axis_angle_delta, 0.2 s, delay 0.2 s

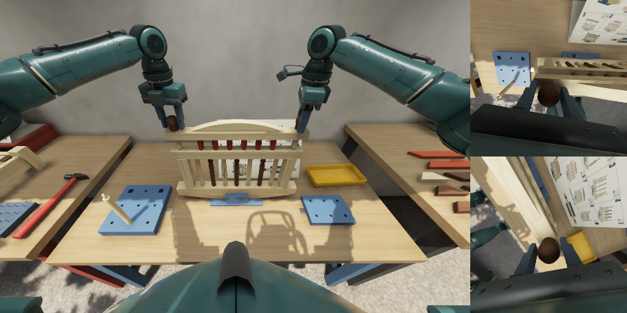R 549 -203 387, 0 0 -100, 97 -23 0, 45. L 547 196 387, 1 0 -100, -17 -99 0, 45. Base. Head 0 42. Camera 113 0 639, 75 0 -67, 0 -100 0

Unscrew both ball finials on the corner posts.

right rotation: -0.01 0.02 1.00 0.5; gripper: 0.1
left position: 0.0 0.0 0.0; gripper: 0.1
